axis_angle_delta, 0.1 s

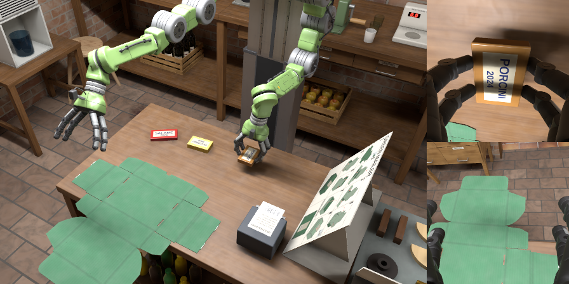R 849 -170 289, 73 17 -66, 14 -98 -10, 126, tips 18 -74 147, 18 74 147, -18 74 147, -18 -74 147. L 404 170 60, 12 -9 -99, -10 99 -11, 52, tips 18 36 147, 18 -33 146, -18 -33 146, -18 35 146. Base. Camera 1350 647 1071, -61 -41 -67, -55 83 -1

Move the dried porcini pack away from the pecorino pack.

right position: 0.0 0.0 0.0; rotation: -0.79 -0.41 -0.47 0.1; thumb: 0.0 0.0 0.0; index: 0.0 0.0 0.0; middle: 0.0 0.0 0.0; ring: 0.0 0.0 0.0
left position: -0.6 1.0 -2.5; rotation: 0.03 0.10 0.99 2.9; gripper: 3.8; thumb: 0.0 -1.0 -0.2; index: 0.0 1.6 -0.4; middle: 0.0 1.5 -0.3; ring: 0.0 -1.6 -0.3
base: 0.0 0.0 0.0
